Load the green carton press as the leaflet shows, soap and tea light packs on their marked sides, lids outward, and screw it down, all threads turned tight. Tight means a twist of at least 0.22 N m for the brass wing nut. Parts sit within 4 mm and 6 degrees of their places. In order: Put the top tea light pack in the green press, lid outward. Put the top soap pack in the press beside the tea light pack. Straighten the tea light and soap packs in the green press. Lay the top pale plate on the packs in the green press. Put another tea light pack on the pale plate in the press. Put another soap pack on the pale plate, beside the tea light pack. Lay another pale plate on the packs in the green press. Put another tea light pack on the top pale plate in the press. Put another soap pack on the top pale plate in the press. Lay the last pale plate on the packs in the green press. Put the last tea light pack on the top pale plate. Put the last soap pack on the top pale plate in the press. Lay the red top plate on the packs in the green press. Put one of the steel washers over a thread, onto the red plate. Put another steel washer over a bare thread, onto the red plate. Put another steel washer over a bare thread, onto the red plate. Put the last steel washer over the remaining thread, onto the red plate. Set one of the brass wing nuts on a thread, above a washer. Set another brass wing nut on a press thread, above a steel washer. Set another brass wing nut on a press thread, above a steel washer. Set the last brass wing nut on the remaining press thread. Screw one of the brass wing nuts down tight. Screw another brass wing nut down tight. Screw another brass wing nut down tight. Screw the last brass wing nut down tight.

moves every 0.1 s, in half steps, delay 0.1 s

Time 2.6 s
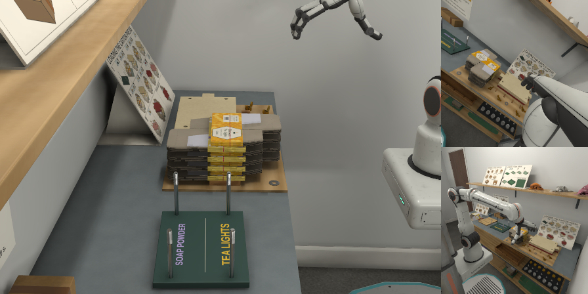C525 R584615680501600499400501500136t521450651i530681651m505682652r482683647l457677619e643536587

R428484428497500503500t500511509i500488511m500488511r500488511l502489511
R426484428497500503500t500511507i500487510m500488510r500488510l501490509
R423484425495500505500i500486509m500487509r500488509l501490509
R426484428495500505500i500487508m500487508r500488508l500488509
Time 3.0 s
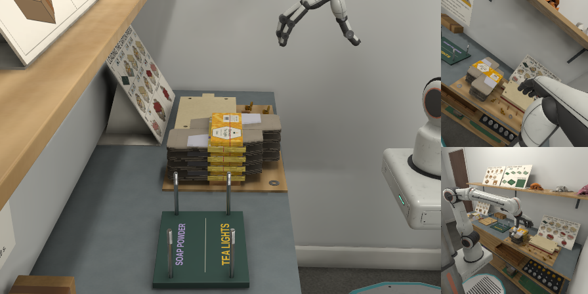C525 R566611663501600497400501501136t521467665i530663668m506664669r482664664l460660636e650537580

R426484428495500505500t500502501i500489507m500489507r500489507l500489508
R424482429495500505500t500502501i500496503m500495503r500495503l500495503
R424482427495500505500t500504503i500496502m500497502r500496502l500497502
R426484430495500505500t500509506
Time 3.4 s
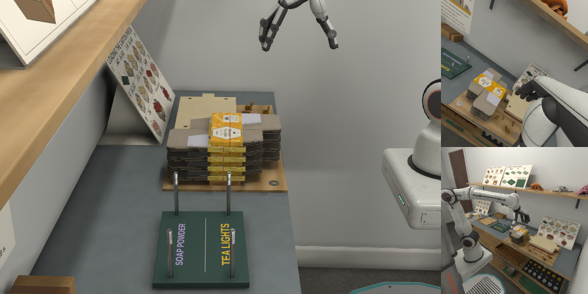C525 R549608647500600494400500501136t521472668i530650676m506652676r482653671l461648645e654537581

R426484428495500505500t500510506
R425484426495500505500t500504501i500499500m500498500
R426484428495500505500t500508501i500496501m500496500
R426484430495500505500t500502501i500503499m500499500
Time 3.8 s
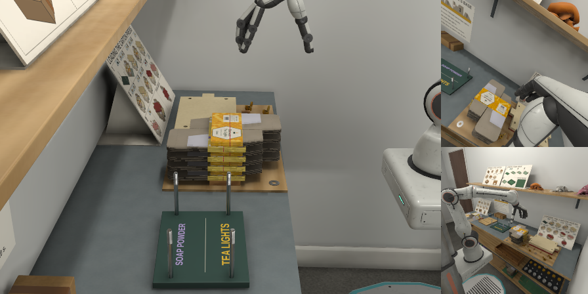C525 R533604631499600492400499501136t521481673i530645678m506650677r482651672l460648645e653537586

R426484430495500505500t500503502m500501500
R429484433495500505500t500500501m500502500
R443488444i500502499
R460492463497500503500t500499500
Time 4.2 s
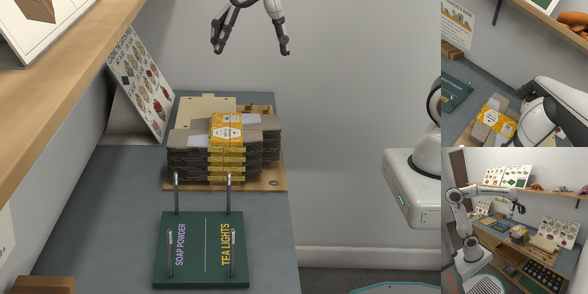C525 R518602617498599490400498501136t521484675i530650677m506650677r482651672l460648645e649536590

R481494482
R495498495
hold
R502498501499500502500
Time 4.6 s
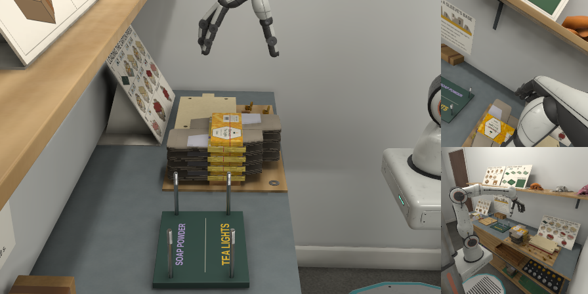C525 R513601612497599488400497501136t521483675i530650676m506650677r482651672l460648645e646536592

hold
hold
R500500500
hold
R500502500
